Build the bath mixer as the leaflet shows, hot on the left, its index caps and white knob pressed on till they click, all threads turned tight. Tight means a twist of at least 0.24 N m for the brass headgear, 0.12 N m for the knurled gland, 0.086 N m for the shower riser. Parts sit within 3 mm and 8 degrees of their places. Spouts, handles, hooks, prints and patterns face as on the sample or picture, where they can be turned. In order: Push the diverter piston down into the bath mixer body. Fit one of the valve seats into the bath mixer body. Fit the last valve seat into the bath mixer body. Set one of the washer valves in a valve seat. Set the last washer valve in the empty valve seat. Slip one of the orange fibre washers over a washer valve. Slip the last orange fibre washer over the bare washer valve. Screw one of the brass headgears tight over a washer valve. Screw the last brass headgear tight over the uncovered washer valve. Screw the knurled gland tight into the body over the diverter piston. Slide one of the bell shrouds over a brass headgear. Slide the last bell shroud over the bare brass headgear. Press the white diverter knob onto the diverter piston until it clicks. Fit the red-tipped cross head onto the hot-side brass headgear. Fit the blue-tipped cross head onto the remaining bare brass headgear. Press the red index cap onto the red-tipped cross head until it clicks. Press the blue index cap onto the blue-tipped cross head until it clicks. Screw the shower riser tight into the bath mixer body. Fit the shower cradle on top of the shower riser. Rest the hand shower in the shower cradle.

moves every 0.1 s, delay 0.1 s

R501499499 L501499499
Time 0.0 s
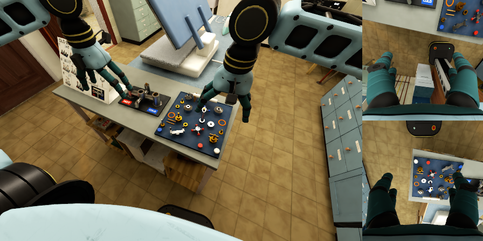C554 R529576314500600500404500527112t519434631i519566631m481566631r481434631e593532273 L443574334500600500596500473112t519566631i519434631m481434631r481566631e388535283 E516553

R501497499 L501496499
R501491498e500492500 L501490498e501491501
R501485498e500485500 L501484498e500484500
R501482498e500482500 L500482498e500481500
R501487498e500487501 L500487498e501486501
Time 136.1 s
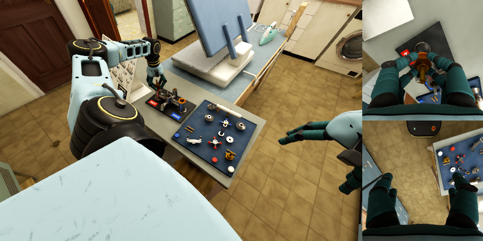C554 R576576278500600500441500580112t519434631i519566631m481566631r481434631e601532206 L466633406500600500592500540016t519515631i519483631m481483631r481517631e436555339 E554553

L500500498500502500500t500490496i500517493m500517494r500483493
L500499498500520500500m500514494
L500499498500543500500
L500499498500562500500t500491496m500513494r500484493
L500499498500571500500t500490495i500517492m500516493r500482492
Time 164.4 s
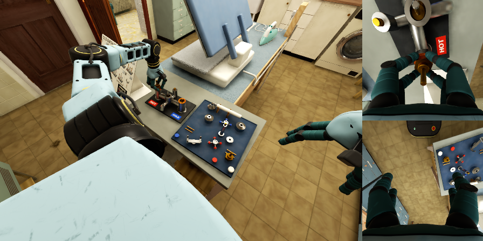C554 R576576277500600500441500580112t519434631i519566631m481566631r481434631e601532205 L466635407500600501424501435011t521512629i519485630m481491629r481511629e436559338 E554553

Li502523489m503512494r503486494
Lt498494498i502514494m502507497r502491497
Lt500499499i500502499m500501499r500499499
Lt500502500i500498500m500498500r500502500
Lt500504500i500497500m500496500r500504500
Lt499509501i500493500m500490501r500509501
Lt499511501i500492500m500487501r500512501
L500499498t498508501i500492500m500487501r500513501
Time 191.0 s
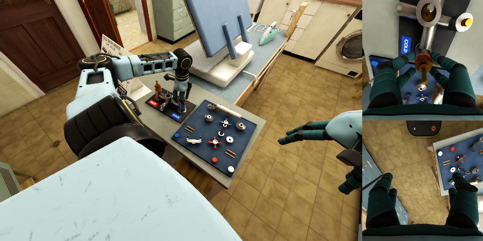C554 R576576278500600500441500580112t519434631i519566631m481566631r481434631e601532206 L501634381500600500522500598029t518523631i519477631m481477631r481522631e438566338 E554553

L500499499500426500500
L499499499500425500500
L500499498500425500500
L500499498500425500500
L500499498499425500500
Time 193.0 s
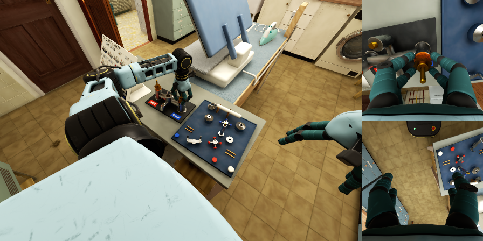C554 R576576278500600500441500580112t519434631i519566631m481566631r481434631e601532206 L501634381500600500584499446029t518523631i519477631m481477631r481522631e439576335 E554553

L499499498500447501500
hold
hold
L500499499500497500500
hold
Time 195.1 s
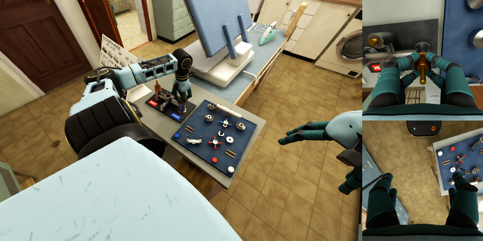C554 R575576278500600500441500580112t519434631i519566631m481566631r481434631e601532205 L500634381500600500568500426008t520512630i519488630m481491629r481510629e439575335 E554553

L499498497500575500500
L499498497500576500500
L499498497500576500500
L499498497500576500500
L499498497500575500500t499489495i500519491m500516492r500486493
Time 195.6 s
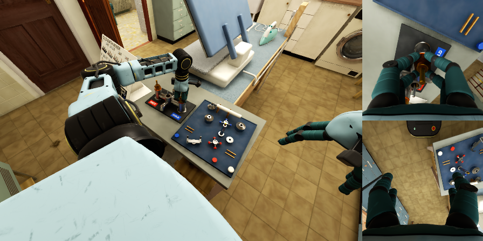C554 R575576277500600500441500580112t519434631i519566631m481566631r481434631e601532205 L500634381500600500456500410007t520510630i519488630m481491629r481509629e438571336 E554553

L499498497500575500500
L499498496500575500500
L499498496500576500500
L499498496500576500500
L499498496500576500500
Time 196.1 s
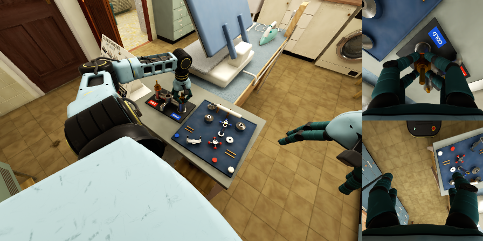C554 R575577277500600500441500580112t519434631i519566631m481566631r481434631e601532205 L500634381500600500401500487006t520510630i519488630m481491630r481509629e438569337 E554553

L499498496500575500500
L498498496501575500500
L498498496501575500500
L498498496501576500500
L498498496500576501500
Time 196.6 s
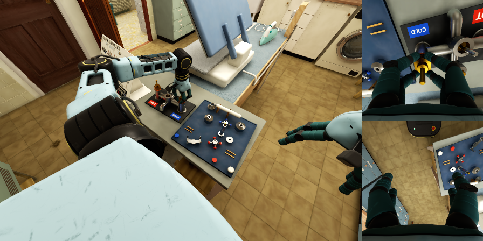C554 R575577277500600500441500580112t519434631i519566631m481566631r481434631e600531205 L501634381500600500451500587006t520510630i519488630m481491630r481510629e437567337 E554553

L498498497500575500500
L498498497500575500500
L498498497501564500500
L498498497501542500500
hold
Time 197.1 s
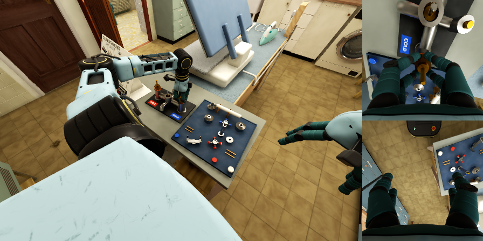C554 R575576277500600500441500580112t519434631i519566631m481566631r481434631e600532205 L501634381500600500549500587006t520510630i519489630m481492629r481511629e438566338 E554553

L498498498
hold
hold
L499499498
hold
hold
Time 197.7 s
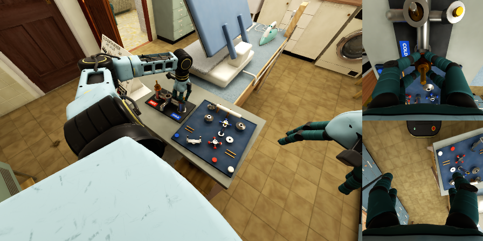C554 R575576278500600500441500580112t519434631i519566631m481566631r481434631e601532206 L501634381500600500558500581006t520510630i519489630m481492629r481511629e438566338 E554553

hold
Lt499489495i500519491
Lt499492496i500515493m500512494r500488494
Lt499501499i500503497m500500498r500499498
Lt499510501i500492500m500489501r500509501
Lt499511502i500489501m500486502r500511502
Lt499512501i500489501m500485502r500512502
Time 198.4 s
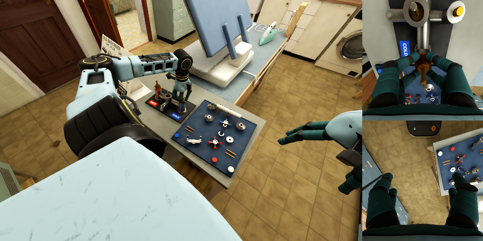C554 R575576278500600500441500580112t519434631i519566631m481566631r481434631e601532206 L501634381500600500558500581013t520515630i519486630m481488629r481514629e438566338 E554553

Lt499508501
Lt499502500i500497500m500496500r500503500
L500499499500499500500t500499500m500500501
L499498498500483500500t500498500i500501500m500501500r500499500
L499498498500460500500
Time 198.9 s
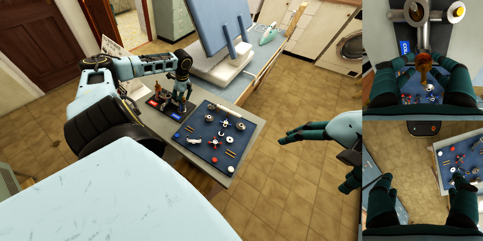C554 R576577278500600500441500580112t519434631i519566631m481566631r481434631e601532206 L501634381500600500558500581031t518524631i519477631m481477631r481523631e438566338 E554553

L498498498500440500500m500501500
L499499499500430500500
L499499499500426500500
L499499498500425500500
L499499498500425500500
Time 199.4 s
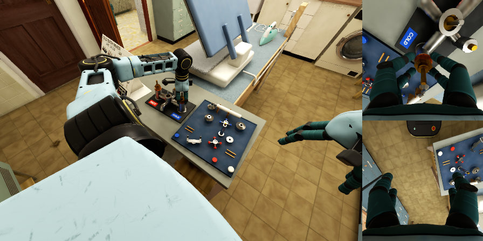C554 R576576278500600500441500580112t519434631i519566631m481566631r481434631e601532206 L500634381500600500473500596028t519522631i519478631m481478631r481522631e438567338 E554553

L500499498500425500500
L500499499500425500500
L500499499500425500500
L499499499500425500500
L499499498500425500500
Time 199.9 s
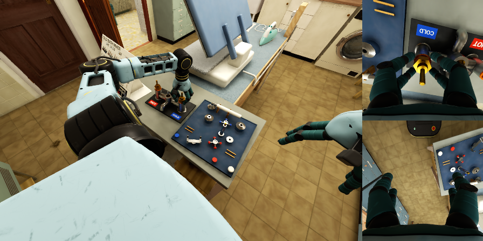C554 R576576278500600500441500580112t519434631i519566631m481566631r481434631e601532206 L501634381500600500402500520028t519522631i519478631m481478631r481522631e438569338 E554553

L499499498500425500500
L500499498500425500500
L499499498500426500500
L499499499500426500500
L499499499500425500500
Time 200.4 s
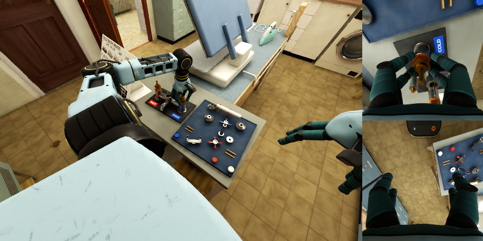C554 R576576278500600500441500580112t519434631i519566631m481566631r481434631e601532206 L500634381500600500437500422028t519522631i519478631m481478631r481522631e438571337 E554553

L500499499500425500500
L500499498501425500500
L500499498500425500500
L499499498500425500500
L499499499500425500500
